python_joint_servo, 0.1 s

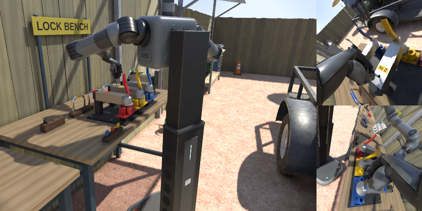R joints -4 64 7 130 102 -88 -54, 391 -262 1159, 1 0 -100, -4 100 0, 14, tips 17 31 123, 25 62 124, 6 62 125, -14 62 121. L joints 54 45 -57 100 91 -61 -39, 535 8 1097, 1 -1 -100, 6 100 -1, 13, tips 17 -32 123, 25 -62 124, 6 -60 125, -13 -55 121. Torso joints 863. Base. Camera -841 856 1437, 70 -64 -33, -67 -75 3
right.servo_j([-0.064, 1.109, 0.128, 2.276, 1.783, -1.529, -0.941])
right.gripper.move(0.014)
right.move_thumb(0.017, 0.031, 0.123)
right.move_index(0.025, 0.062, 0.124)
right.move_middle(0.006, 0.062, 0.125)
right.move_ring(-0.014, 0.062, 0.121)
left.servo_j([0.943, 0.777, -0.998, 1.746, 1.586, -1.071, -0.676])
left.gripper.move(0.013)
left.move_thumb(0.017, -0.032, 0.123)
left.move_index(0.025, -0.062, 0.124)
left.move_middle(0.006, -0.060, 0.125)
left.move_ring(-0.013, -0.055, 0.121)
torso.move(0.863)
base.move(0.000, 0.000, 0.000)

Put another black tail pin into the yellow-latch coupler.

right.servo_j([-0.064, 1.109, 0.128, 2.275, 1.783, -1.529, -0.942])
right.move_index(0.024, 0.062, 0.124)
right.move_middle(0.006, 0.062, 0.124)
right.move_ring(-0.014, 0.063, 0.121)
left.servo_j([0.917, 0.766, -1.007, 1.731, 1.569, -1.042, -0.703])
left.gripper.move(0.001)
left.move_thumb(0.020, -0.053, 0.116)
left.move_index(0.024, -0.049, 0.120)
left.move_middle(0.006, -0.050, 0.121)
